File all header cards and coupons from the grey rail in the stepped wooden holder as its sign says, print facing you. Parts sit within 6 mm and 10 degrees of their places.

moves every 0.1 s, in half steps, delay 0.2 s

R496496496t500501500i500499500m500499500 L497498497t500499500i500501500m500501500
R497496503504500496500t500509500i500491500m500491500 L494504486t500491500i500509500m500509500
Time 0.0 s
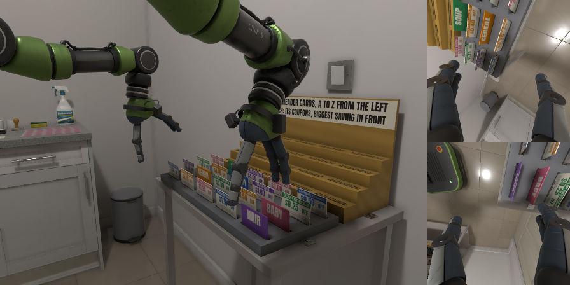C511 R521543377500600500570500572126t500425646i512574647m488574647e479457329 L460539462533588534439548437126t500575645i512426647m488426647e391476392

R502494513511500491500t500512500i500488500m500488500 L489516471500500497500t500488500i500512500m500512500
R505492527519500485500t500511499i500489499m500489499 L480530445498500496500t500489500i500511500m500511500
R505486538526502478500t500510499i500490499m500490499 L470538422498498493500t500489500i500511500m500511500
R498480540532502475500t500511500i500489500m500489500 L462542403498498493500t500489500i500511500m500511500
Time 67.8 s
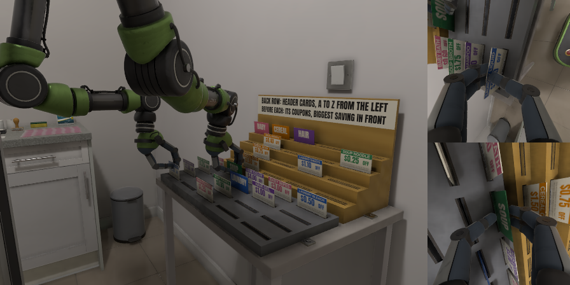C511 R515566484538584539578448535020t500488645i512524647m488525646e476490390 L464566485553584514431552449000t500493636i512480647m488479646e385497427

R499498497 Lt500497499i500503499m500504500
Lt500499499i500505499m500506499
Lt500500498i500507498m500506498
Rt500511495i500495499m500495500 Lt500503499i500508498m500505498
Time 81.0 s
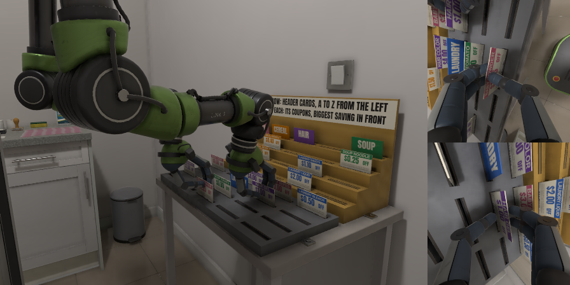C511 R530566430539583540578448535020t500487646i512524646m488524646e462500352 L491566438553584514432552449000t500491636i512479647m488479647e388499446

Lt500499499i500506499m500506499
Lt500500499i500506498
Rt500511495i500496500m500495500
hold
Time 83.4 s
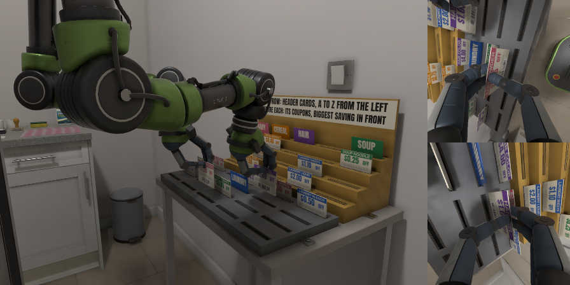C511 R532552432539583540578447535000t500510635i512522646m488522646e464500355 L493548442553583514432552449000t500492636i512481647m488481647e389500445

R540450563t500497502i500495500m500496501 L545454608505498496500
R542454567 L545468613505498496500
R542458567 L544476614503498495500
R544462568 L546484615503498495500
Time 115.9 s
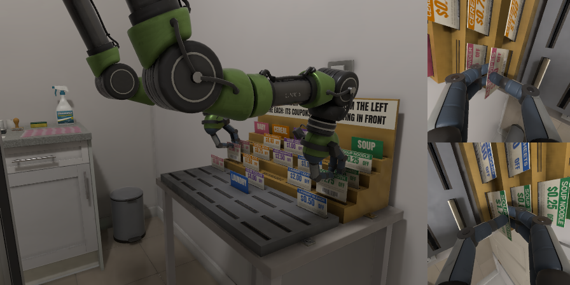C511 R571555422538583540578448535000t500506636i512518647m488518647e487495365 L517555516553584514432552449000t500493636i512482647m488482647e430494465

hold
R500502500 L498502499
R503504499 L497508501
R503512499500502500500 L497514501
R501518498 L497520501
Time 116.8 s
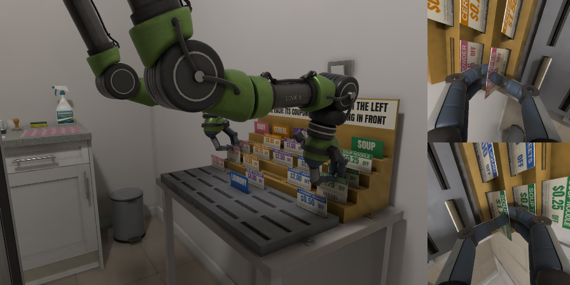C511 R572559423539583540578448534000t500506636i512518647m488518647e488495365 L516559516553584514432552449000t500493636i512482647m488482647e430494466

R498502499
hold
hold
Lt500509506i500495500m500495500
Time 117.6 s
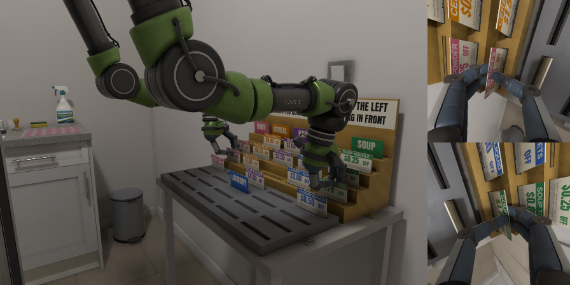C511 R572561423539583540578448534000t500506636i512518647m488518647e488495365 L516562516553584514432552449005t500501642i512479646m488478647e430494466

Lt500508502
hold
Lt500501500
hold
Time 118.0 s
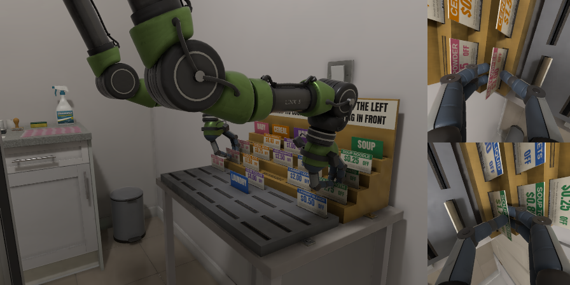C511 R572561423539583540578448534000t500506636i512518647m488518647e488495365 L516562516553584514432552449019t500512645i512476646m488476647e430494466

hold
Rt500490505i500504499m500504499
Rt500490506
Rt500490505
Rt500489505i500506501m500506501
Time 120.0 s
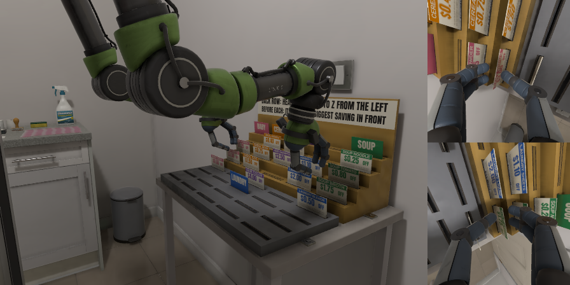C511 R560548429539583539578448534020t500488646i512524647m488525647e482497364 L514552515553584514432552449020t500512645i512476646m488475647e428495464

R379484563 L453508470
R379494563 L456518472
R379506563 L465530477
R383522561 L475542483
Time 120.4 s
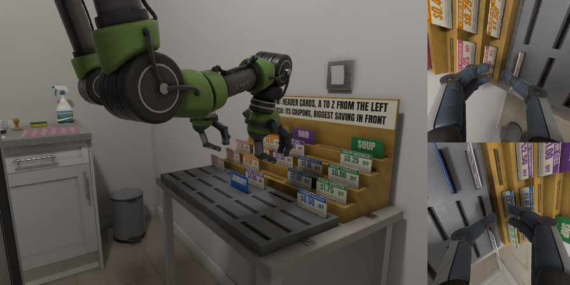C511 R537545442539583539578447535020t500488646i512524647m488525647e471499363 L505553509553583514432552449020t500512645i512476646m488475647e419498457

R397550553 L487550490
R416576544 L497552498
R449590528 L498544499
R477588515 L497534498
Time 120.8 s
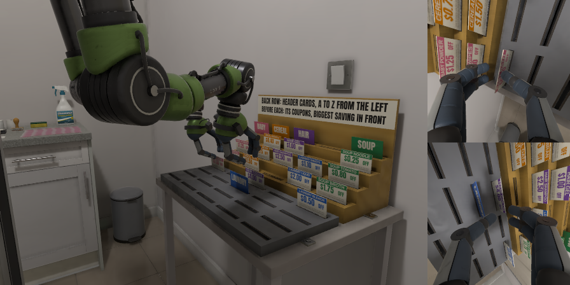C511 R519552451539583539578447535020t500488646i512524647m488525647e467499362 L502561507553583514432552449020t500512645i512476646m488475647e416499455

R494568503 L496520495
R495546497
R494524494
hold
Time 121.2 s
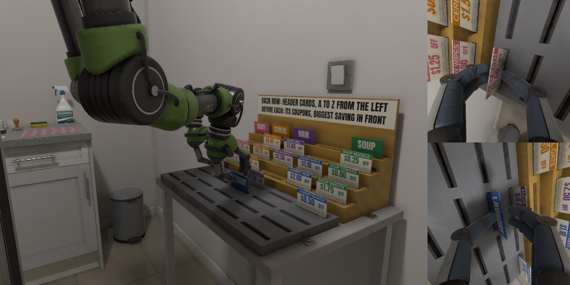C511 R517564454539583539578448535020t500488646i512524647m488525647e467499363 L501566507553584514432552449020t500512645i512476646m488475647e416499455

hold
L498498499
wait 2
Lt500489495i500505500m500505500
hold
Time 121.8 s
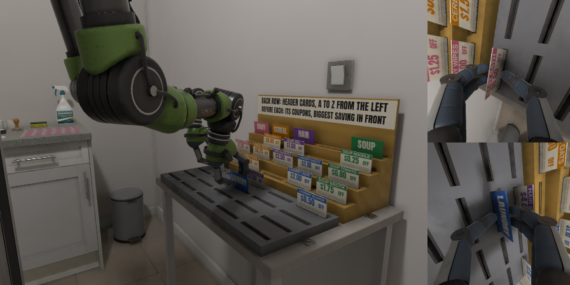C511 R516566453538583539578448535020t500488646i512524647m488525647e466499362 L501566507553584514432552449020t500512645i512476646m488475647e416499455

Lt500489495
Lt500491495
Lt500491496
Lt500493496
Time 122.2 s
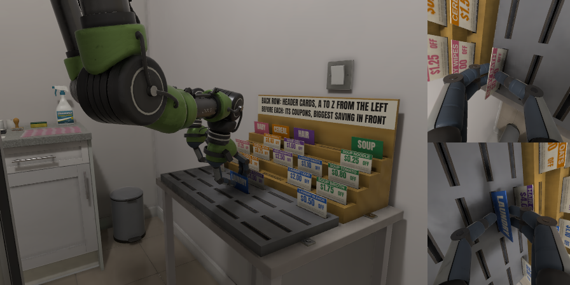C511 R516566453538583539578448535020t500488646i512524647m488525647e466499362 L501566507553584514432552449002t500499639i512480646m488480647e416499455

Lt500496498
Lt500495497
Lt500494497m500501500
Lt500494497m500502500
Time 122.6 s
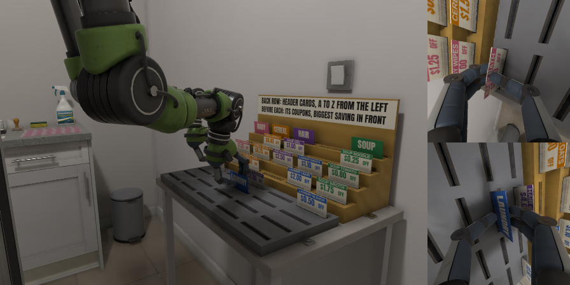C511 R516566453538583539578448535020t500488646i512524647m488525647e466499362 L501566507553584514432552449000t500493636i512480647m488480647e416499455

Lt500495497i500503500m500503499
Lt500497499i500505500m500505499
Lt500500499i500506499m500506498
Lt500502500i500507498
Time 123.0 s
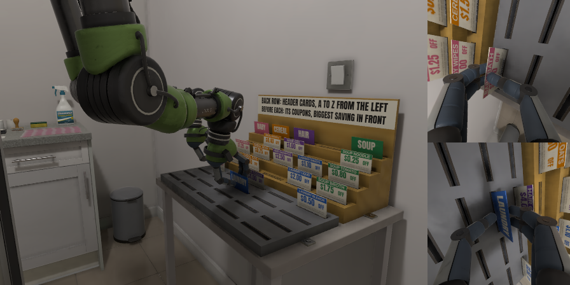C511 R516566453538583539578448535020t500488646i512524647m488525647e466499362 L501566507553584514432552449000t500490635i512479647m488479647e416499455

Rt500511495i500495500m500495500
hold
Rt500511495
Rt500510495
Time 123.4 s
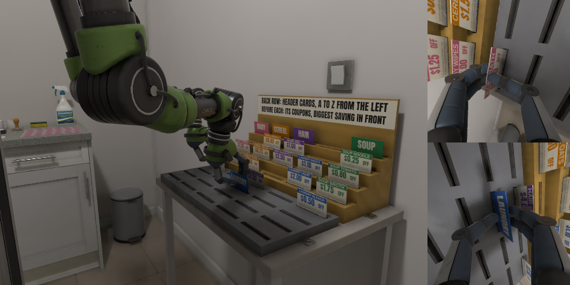C511 R516566453538583539578448535009t500496642i512521647m488521647e466499362 L501566507553583514432552449000t500492635i512481647m488481647e416499455

Rt500509495
Rt500507496
hold
Rt500505497
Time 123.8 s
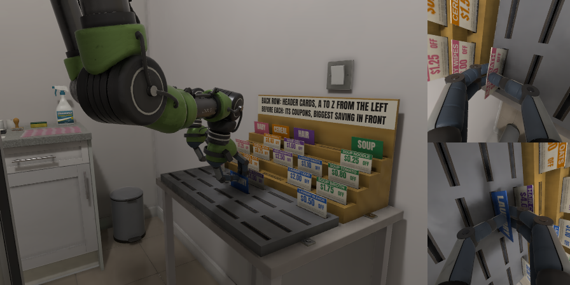C511 R516566453538583539578448535000t500505637i512520647m488520647e466499362 L501566507553583514432552449000t500492635i512481647m488481647e416499455

Rt500506496m500499499
Rt500506496i500498499m500498499
Ri500497499m500497499
Rt500502499i500495498m500495498
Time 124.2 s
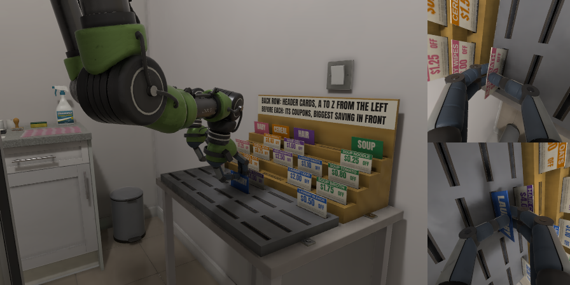C511 R516566453538583539578448535000t500510635i512521647m488521647e466499362 L501566507553583514432552449000t500492635i512481647m488481647e416499455

Rt500499501i500494498m500494498
hold
R498492499 L499494497
R498466499 L499470497
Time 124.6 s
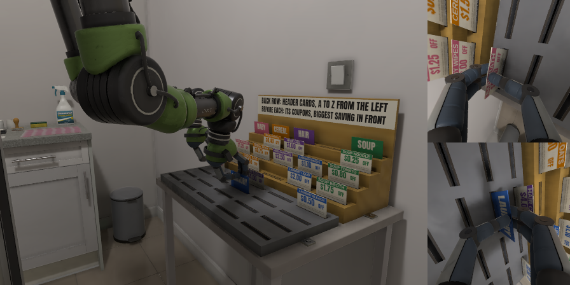C511 R516566453538583539578448535000t500509635i512520647m488520646e466499362 L501566507553583514432552449000t500492635i512481647m488481647e416499455

R503434499 L501442498
R516404500 L507422504
R536386502 L517418510
R563386507501500498500 L531422518
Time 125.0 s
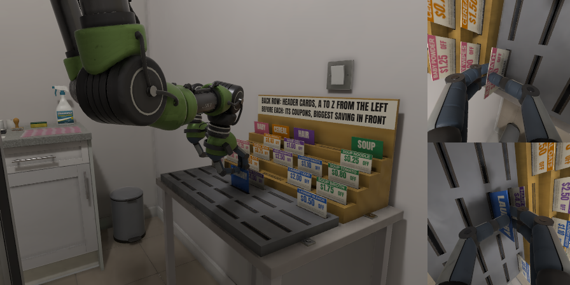C511 R516559453538583539578448535000t500509635i512520647m488520646e466500362 L501560507553583514432552449000t500492635i512481647m488481647e416499455

R589398511 L542428523501500498500
R607414515501500498500 L551434528502500497500
R616426515502500497500 L555438533
R624436515 L557442534502500497500
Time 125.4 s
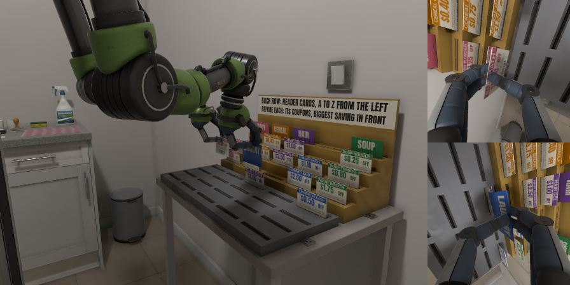C511 R530539455539583540577447535000t500509635i512520647m488520646e473498369 L508546511554583514432553449000t500492635i512481647m488481647e422498459

R626444514502500497500 L559446535
R630452516502500497500 L560450536
R633460515502500497500 L565456539501498498500
R634470516503502495500 L567464540
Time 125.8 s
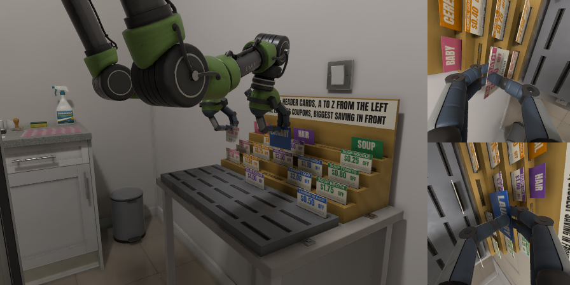C511 R548531458540582541577446534000t500509635i512520647m488520646e482494376 L517538516555582515433554450000t500492635i512481647m488481647e428495464

R634478516 L570472539500500500500
R631494514501500494500 L568492538499502502500
R622510514 L563514535498502503500
R588528508502500497500 L543534525498500503500
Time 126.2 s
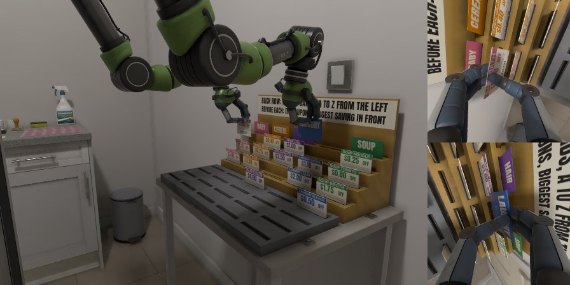C511 R574526462542581542575443533000t500509635i512520647m488520646e500483386 L530532524555582515433554449000t500492635i512481647m488481647e442487474

R553536505 L524542514
R521530501 L507532504
L501516498
hold
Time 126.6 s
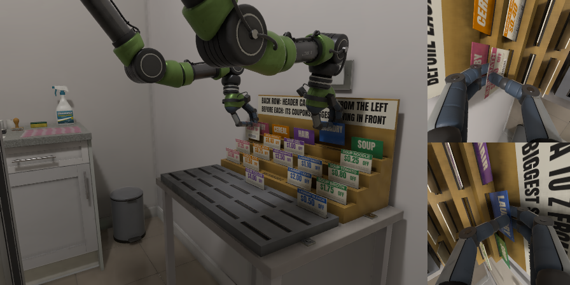C511 R587532463543580543575443533000t500509635i512520647m488520646e508476390 L536539528553583514432552449000t500492635i512481647m488481647e448482478

hold
R499500497
hold
L498498499
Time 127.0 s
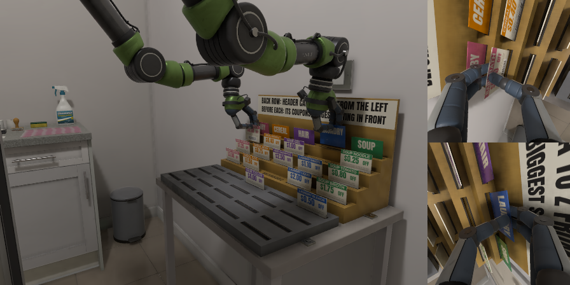C511 R587532463543580543575442533000t500509635i512520647m488520646e508476390 L536540528554583514432552449000t500492635i512481647m488481647e448482478

hold
R497504498 L498500496
R494510499 L499506497
R494518499 L500514496
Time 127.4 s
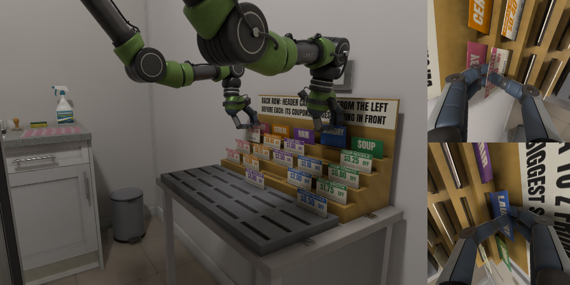C511 R587532463543580543575442533000t500509635i512520647m488520646e509476390 L536540528554583514432552449000t500492635i512481647m488481647e448482478

R497522498 L499520497
R498526499 L499526497
R498526499 L498526499
R498518499 L498518499
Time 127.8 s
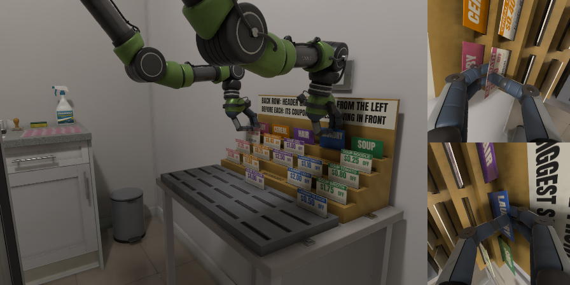C511 R586536463543580543575442533000t500509635i512520647m488520646e508476390 L536542528554583514432552449000t500492635i512481647m488481647e448482478

hold
hold
hold
Lt500509506i500495500m500495500
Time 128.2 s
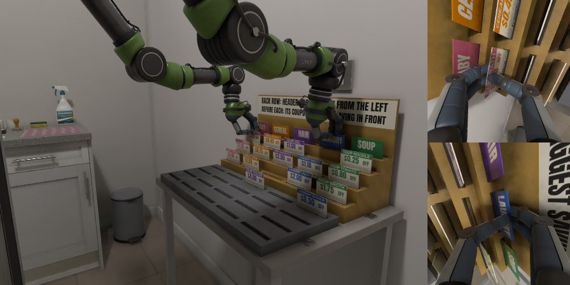C511 R587539463543580543575442533000t500509635i512520647m488520646e509476390 L537545528554583514432553449000t500492635i512481647m488481647e449482478

Lt500510506i500496499m500496499
Lt500510506
Lt500511505i500496500m500496500
Lt500511505m500498501
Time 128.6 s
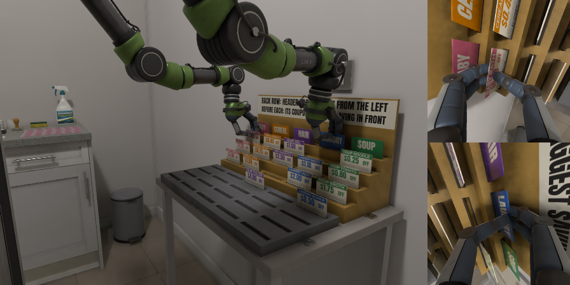C511 R586539463543580543575442533000t500509635i512520647m488520646e509476390 L536546528554583514432552449006t500501641i512478646m488478646e449482478

Lt500509504i500498501
Lt500505501
Lt500502500
hold
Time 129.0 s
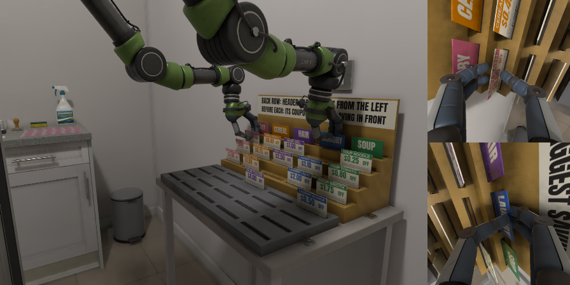C511 R586539463543580543575442533000t500509635i512520647m488520646e509476390 L536545528554583514432552449020t500513646i512475647m488476647e449482478

hold
Rt500490506i500505500m500505500
hold
Rt500490506
R499498497t500489505
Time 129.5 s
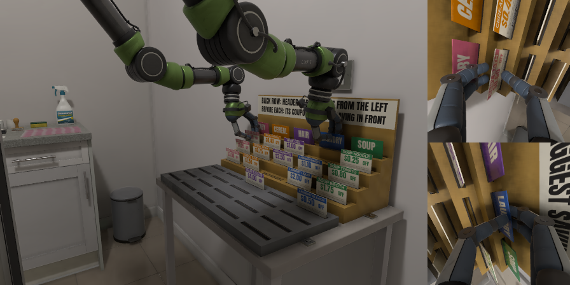C511 R586539463543580543575442533000t500504638i512522646m488522646e509476390 L536546528554583514432552449020t500513645i512475647m488476647e449482478

Rt500490504
Rt500491503
Lt500499500
hold
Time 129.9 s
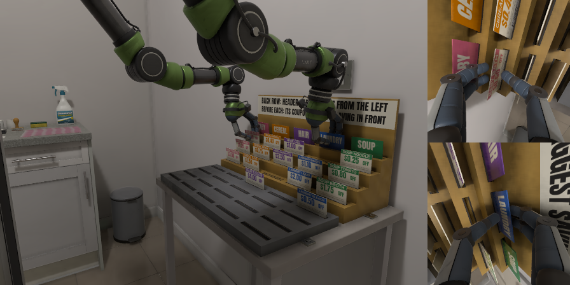C511 R587539463543580543575442533017t500490645i512525647m488525647e509476390 L537546528554583514432552449020t500513645i512475647m488476647e449482478

hold
R498468499 L498470496
R495444492 L497444489
R480442467 L495436458
R460464437499500502500 L490450422
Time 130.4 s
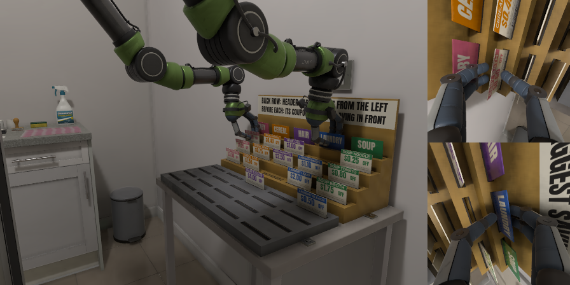C511 R587536463543580543575442533020t500488645i512525647m488525647e508476390 L536543528553583514432552449020t500512645i512475647m488476647e448482477

R448492416498500503500 L487472392
R444510406498500503500 L484488377
R442524405498500503500 L485502373
R443532408498500503500 L485510373
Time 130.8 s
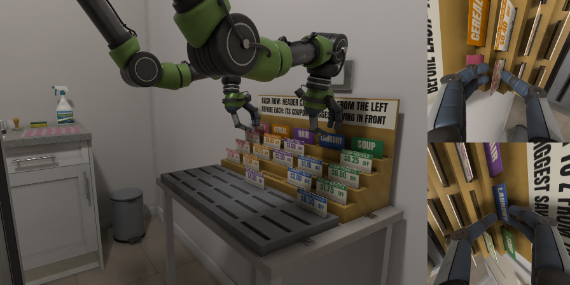C511 R581531454542580542575443533020t500488645i512525647m488525647e501485381 L535536515554583514432553449020t500512645i512475647m488476647e443488469

R444536409498500503500 L485518375
R445538412498500503500 L484522377
R445542412498500503500 L484528377
R445546412 L485534380
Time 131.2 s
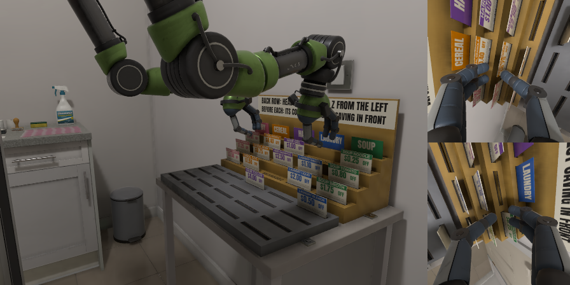C511 R571536438540581541576445534020t500488645i512525647m488525647e490493371 L533538494553583515432553449020t500512645i512475647m488476647e435494459

R448552416496500502500 L486542382
R450558419 L485552387
R454568429498500503500 L487568400
R461578440 L488582418499502502500
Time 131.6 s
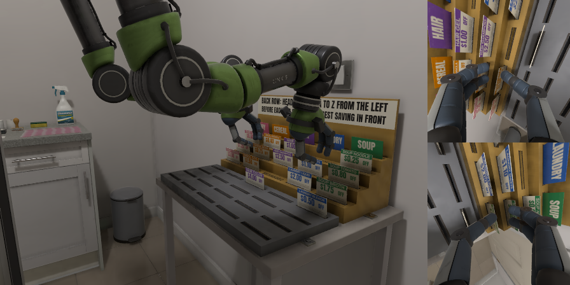C511 R562545423539583540577446535020t500488645i512525647m488525647e479498361 L531544474553583515432553449020t500512645i512475647m488476647e429497451

R476584462 L494588450
R490584482 L498586476
R495566492 L498568492
R493546496 L495546497
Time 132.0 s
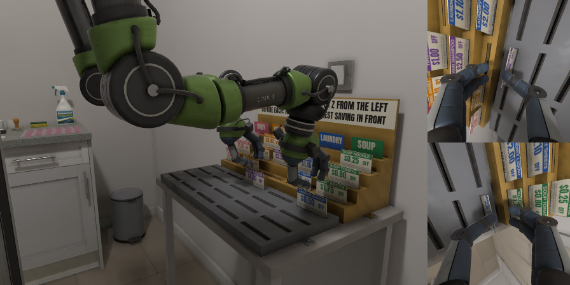C511 R557558414538583540578448535020t500488645i512525647m488525647e473499357 L529558461553584514431552449020t500512645i512475647m488476647e427497448

R493522496 L492524498
hold
hold
hold
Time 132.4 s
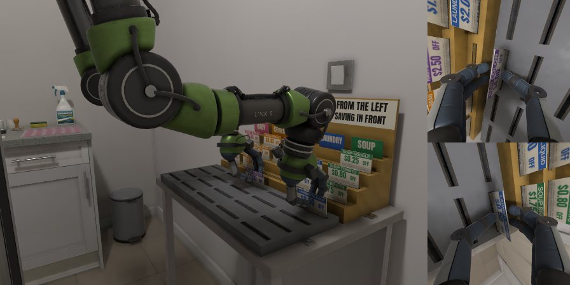C511 R556566414538583540578448535020t500488645i512525647m488525647e473499357 L529566460553584514431552449020t500512645i512475647m488476647e427497448

hold
hold
hold
Lt500492498i500505500m500505500
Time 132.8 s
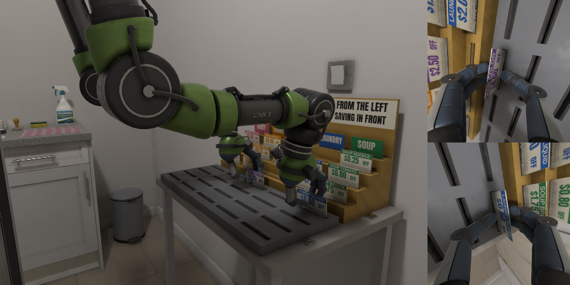C511 R556566413538583540578448535020t500488645i512525647m488525647e473499357 L529566460553584514431552449020t500512645i512475647m488476647e427497448

Lt500489495
Lt500489495
Lt500490495
Lt500491495
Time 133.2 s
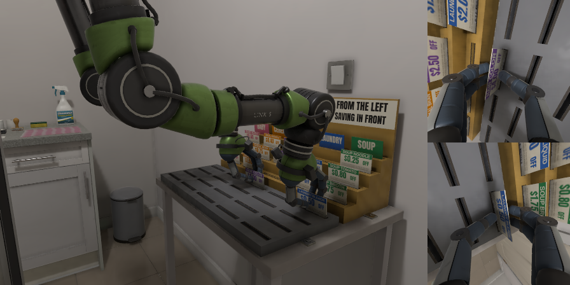C511 R556566414538583540578448535020t500488645i512525647m488525647e473499357 L529566460553584514431552449007t500504642i512479647m488479647e427497448

Lt500492496
hold
Lt500495497
Lt500495496i500502499
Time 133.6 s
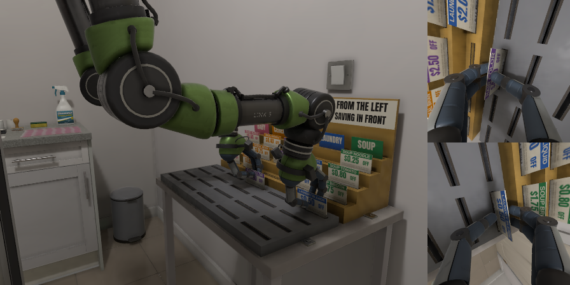C511 R556566414538583540578448535020t500488645i512525647m488525647e473499357 L529566460553584514431552449000t500495637i512480647m488480647e427497448

Lm500502499
Lt500497496
Lt500498498i500504498m500504498
Lt500499500m500505498
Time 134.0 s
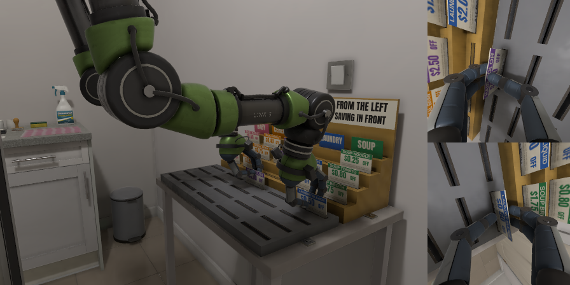C511 R556566414538583540578448535020t500488645i512525647m488525647e473499357 L529566460553584514431552449000t500491635i512479647m488479647e427497448

Lt500502502i500505498m500506498
Rt500511495i500495500m500495500
hold
Rt500511495
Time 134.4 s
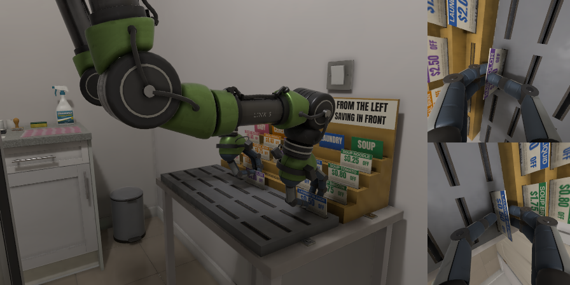C511 R556566414538583540578448535020t500488645i512525647m488525647e473499357 L529566460553584514431552449000t500491635i512480646m488480646e427497448

Rt500509495i500498500m500498500
Rt500509496
Rt500507496
Rt500504498
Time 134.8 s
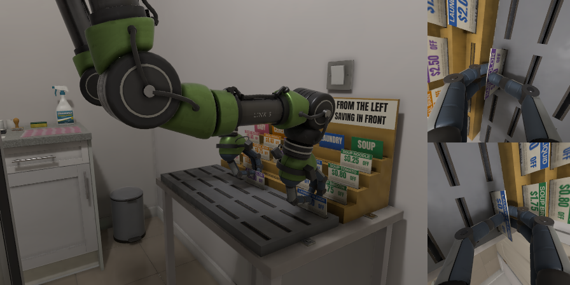C511 R556566414538583540578448535001t500502639i512520647m488520646e473499357 L529566460553584514431552449000t500492635i512481646m488481646e427497448

Rt500504498m500499500
Rt500505497i500498500
Rt500505497m500498500
Ri500497499m500496499
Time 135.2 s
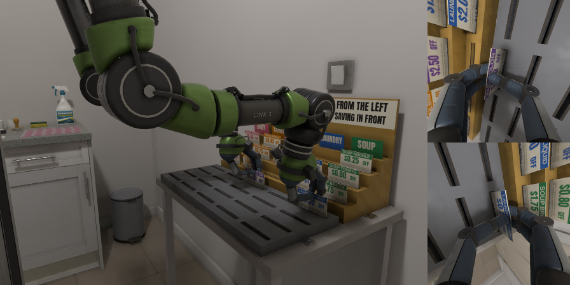C511 R556566414538583540578448535000t500508636i512520647m488520647e473499357 L529566460553584514431552449000t500492635i512481646m488481646e427497448

Ri500495499m500495499
Rt500501499i500494498m500494498
Rt500499500m500493498
R497494501 L500496500
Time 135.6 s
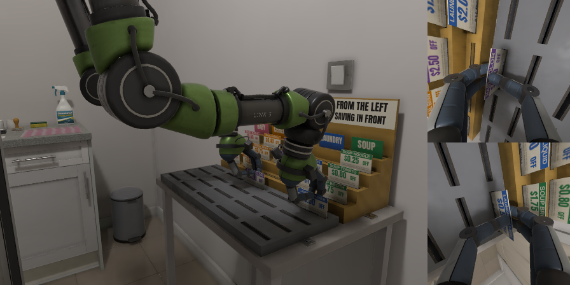C511 R556566414538583540578448535000t500509635i512520647m488520647e473499357 L529566460553584514431552449000t500492635i512481646m488481646e427497448

R498468499 L500482500
R499436502 L498466499
R506402513 L497456501
R512384530 L497452501
